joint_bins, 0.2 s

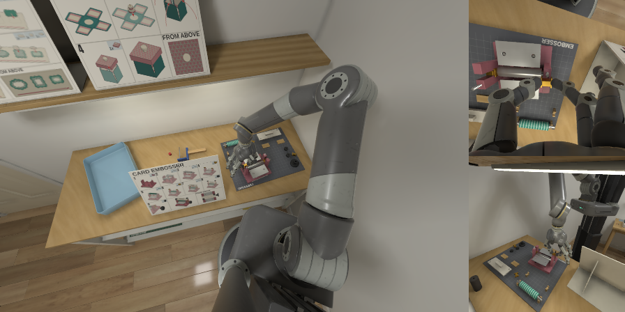R joints -3 56 40 112 -67 51 -70, 421 268 129, -11 -10 -99, -71 71 1, 17, tips 0 -22 175, 30 95 176, 0 18 177, -30 95 176. Torso joints 926. Base. Head 20 61. Camera 2 179 978, 46 17 -87, 35 -94 0

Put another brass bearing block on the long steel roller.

127 129 127 128 127 127 129 4 128 128 128 128 128 128 128 128 128 128 128 128 128 128 128 128 128 128
